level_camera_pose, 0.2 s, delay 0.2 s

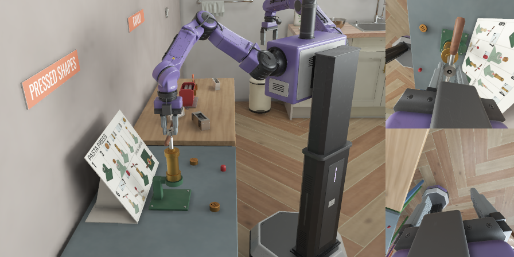R 449 495 2322, 0 100 0, 81 0 59, 94. L -105 566 1227, 0 100 0, -100 0 9, 29. Base. Camera 873, -2 42 91, 100 4 0
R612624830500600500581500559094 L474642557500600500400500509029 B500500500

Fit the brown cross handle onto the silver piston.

R612624831 L474643557500600500400500509001
